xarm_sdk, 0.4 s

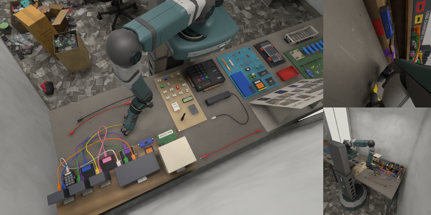R 219 -424 803, -29 -54 -79, 88 -47 0, 18, tips 17 23 106, 17 70 108, 7 44 74. Base. Camera 520 -355 1690, -33 18 -93, 40 92 3
arm.set_servo_cartesian([218.9, -423.6, 803.0, 179.8, 38.0, 61.8])
arm.set_gripper_position(163)
arm.move_thumb(16.7, 23.3, 106.2)
arm.move_index(16.9, 69.9, 107.5)
arm.move_middle(6.6, 43.5, 73.6)
base.move(0.0, 0.0, 0.0)

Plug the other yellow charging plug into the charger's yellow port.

arm.set_servo_cartesian([211.5, -423.4, 801.6, 180.1, 32.5, 57.1])
arm.set_gripper_position(79)
arm.move_thumb(17.2, 30.8, 104.5)
arm.move_index(18.5, 60.8, 104.7)
arm.move_middle(6.6, 43.1, 73.2)
base.move(0.1, 0.0, 0.0)
